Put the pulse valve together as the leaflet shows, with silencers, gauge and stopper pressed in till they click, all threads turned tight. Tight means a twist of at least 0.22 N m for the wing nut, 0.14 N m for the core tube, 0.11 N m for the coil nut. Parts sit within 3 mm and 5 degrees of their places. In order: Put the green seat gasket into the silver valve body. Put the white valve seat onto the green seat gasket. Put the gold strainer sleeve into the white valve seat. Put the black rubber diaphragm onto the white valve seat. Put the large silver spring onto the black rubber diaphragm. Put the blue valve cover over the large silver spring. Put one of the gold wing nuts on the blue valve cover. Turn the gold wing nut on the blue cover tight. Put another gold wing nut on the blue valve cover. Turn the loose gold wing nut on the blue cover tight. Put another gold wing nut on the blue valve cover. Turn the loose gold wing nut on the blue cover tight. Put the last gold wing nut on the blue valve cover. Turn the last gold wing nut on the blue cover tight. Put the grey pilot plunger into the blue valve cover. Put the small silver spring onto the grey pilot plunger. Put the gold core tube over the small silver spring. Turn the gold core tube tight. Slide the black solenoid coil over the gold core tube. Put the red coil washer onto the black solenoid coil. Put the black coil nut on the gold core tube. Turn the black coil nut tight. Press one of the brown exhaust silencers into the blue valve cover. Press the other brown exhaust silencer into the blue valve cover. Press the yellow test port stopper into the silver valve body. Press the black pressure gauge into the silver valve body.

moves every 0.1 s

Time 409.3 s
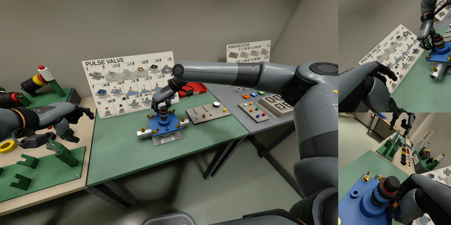C545 R491601360495600498401495485006t517535623i524556624m506560624r486543556e586537316 L428577315502598519491519402046t517496624i527411625m506456575r487460566e389516203 E492545

R500505500t502519493i499490496m500490496r500499501
R500508500t503525490i499488495m500487494
R500512500t504528487i499486494m500486493
R501513500t504531485i499485493m500484492
R501515500499500499500t504533483i499483492
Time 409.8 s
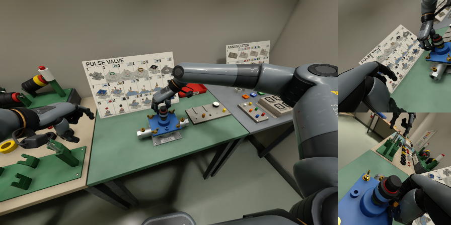C545 R490602361495600499401494485004t517536623i524555624m506559623r486542557e585538317 L428577315502598519491519402046t517496624i527411625m506456575r487460566e388516204 E492545

R500515500r500501499
R500515500
hold
R500514500
R500510500
R500505500e499498500
R500501500e497495501
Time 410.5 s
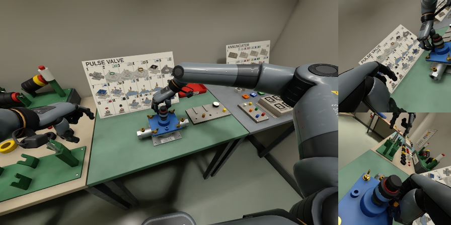C545 R490602360495600498401495485004t517536622i524554624m506559624r486543556e585537316 L428577315502598519491519402046t517496624i527411625m506456575r487460566e388516204 E492545

R500497500e499496500
R500497500
hold
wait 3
R499497500t502517494i499492497m500492497
R500496500t500501500i500499500m500499500
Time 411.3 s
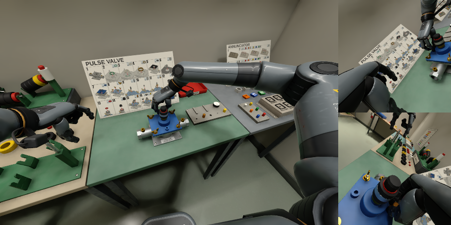C545 R491602360496600497401495485004t517536622i524555624m506559624r486543556e585536316 L428577315502598519491519402046t517496624i527411625m506456575r487460566e388516203 E492545

R500495500t500499500i500501500m500501500
R500494500t500499500i500501500m500502500
R500491500t500499499i500502499m500502499
R500488499t500499499i500502499m500502499
R500485500t500492500i501510500m500507500r500498504
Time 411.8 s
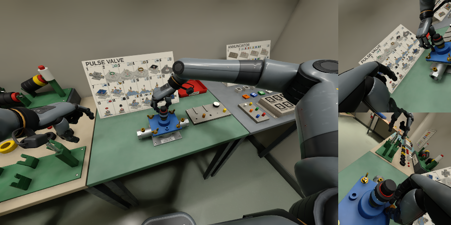C545 R491598360495600498401495485010t517533622i524558624m506562624r486543556e586535316 L428577315502598519491519402046t517496624i527411625m506456575r487460566e388516204 E492545

R500484500m500506501r500499505
R500490499t500494501r500499505
R500497499r500499506
Ri500501500
Rr500499504
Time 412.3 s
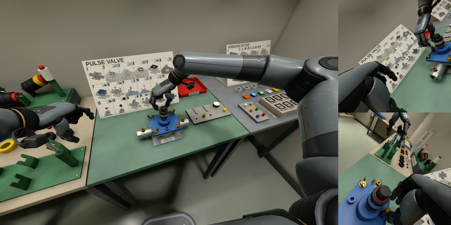C545 R491593360496600498401495485026t517526623i525567624m506568625r487541564e586533315 L428577315502598519491519402046t517496624i527411625m506456575r487460566e388516204 E492545

R501499500500501500500t500498500i500503500m500502500
R502491500500507500500r500499502
R504483501500514500500t500498500m500502500
R512487502500517499500e514482487
R521496504500518499500e517485485
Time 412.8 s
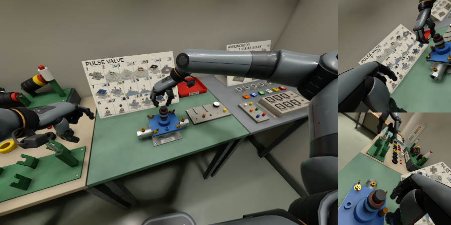C545 R493589360496600498400496502030t517524623i526570624m506570625r487540567e590528312 L428577315502598519491519402046t517496624i527411625m506456575r487460566e389516204 E492545

R525503506500518499500e518491485
R525506506500518499500e517492485
R524507505500517500500e515492485
R523507505500517500500
R523508505500518499500
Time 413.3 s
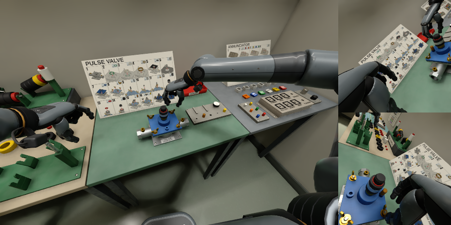C545 R506591363496600499406497534030t517524623i526570624m506570625r487540567e599524303 L428576315502598519491519402046t517496624i527411625m506456575r487460566e388516203 E492545

R523508505500518499500
R523509505500517499500
R523509505500517499500
R523509505500518499500
R523509504500518500500
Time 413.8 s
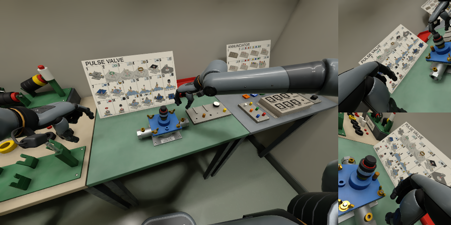C545 R518596366498600500423499563030t517524623i526570624m506570625r487540567e605523297 L428576315502598519491519402046t517496624i527411625m506456575r487460566e389516203 E492545

R522508504500518500500
R523508505500518499500
R524509505500518499500
R523509505500517500500
R522509505500517500500e505502494
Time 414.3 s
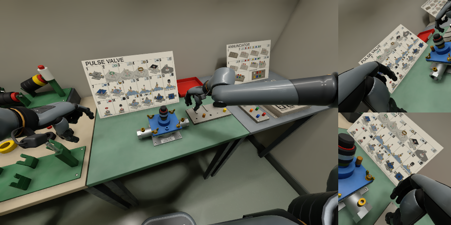C545 R531600369498600500447499585030t517524623i526570624m506570625r487540567e610526292 L428576315502598519491519402046t517496624i527411625m506456575r487460566e389516203 E492545

R523509505500518499500
R523508505500518499500
R523509505500518499500
R524510506500516499500
R524512506500513499500
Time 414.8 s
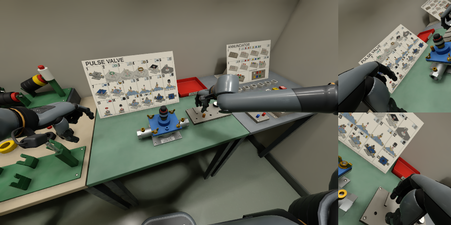C545 R543605372500600501478499597030t517524623i526570624m506570625r487540567e613528290 L428576315502598519491519402046t517496624i527411625m506456575r487460566e389516203 E492545

R521515504500508499500
R516517503
R509510502500500500500
R503504500
R500500500
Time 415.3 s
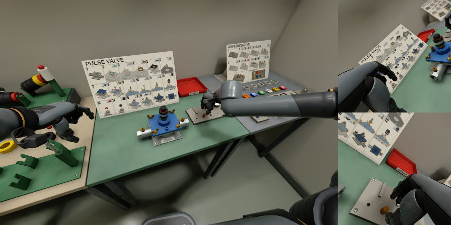C545 R550611374500600500485500599030t517524623i526570624m506570625r487540567e614530289 L428576315502598519491519402046t517496624i527411625m506456575r487460566e388516203 E492545

hold
hold
hold
R499506500
R498512500500500501500
R498517500
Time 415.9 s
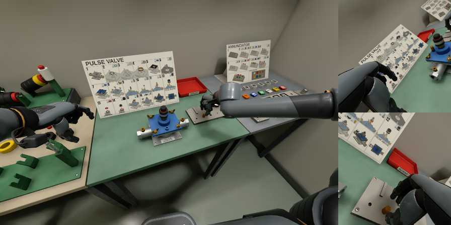C545 R550614374500600500484500599030t517524623i526570624m506570625r487540567e613531290 L428576315502598519491519402046t517496624i527411625m506456575r487460566e389516203 E492545

R499517500
R500515499
R500510500
R500505500
hold
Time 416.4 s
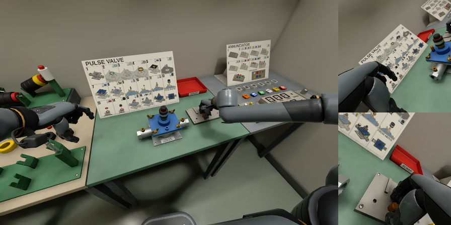C545 R549620374499600500484500599030t517524623i526570624m506570625r487540567e613534292 L428576315502598519491519402046t517496624i527411625m506456575r487460566e388516203 E492545

R500500500
hold
Rt500503500i500498500m500497500
Rt500505500i500496500m500495500
Rm500495500
Rt500504500i500496500m500494500
Rt500503500i500496500m500494500
